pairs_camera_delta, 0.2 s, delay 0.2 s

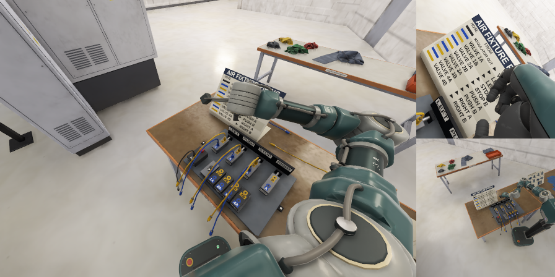R 113 -106 560, 12 43 89, 18 -90 41, 15, tips 17 26 106, 17 68 108, 6 44 74, -10 40 66, -21 39 60. Base. Head -23 50. Camera 1563, 0 -63 -77

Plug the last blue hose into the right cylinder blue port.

position x=+1 y=-12 z=+3 rotation rx=-0.1 ry=-1.0 rz=-0.1 thumb thumb_x=+0 thumb_y=+0 thumb_z=+0 index index_x=+0 index_y=-1 index_z=+0 middle middle_x=+0 middle_y=+0 middle_z=+0 ring ring_x=+0 ring_y=+0 ring_z=-1 little little_x=+0 little_y=+0 little_z=+0 | base forward=+0 left=+0 turn_left=+0.0 | head pan=+0.1 tilt=-0.1
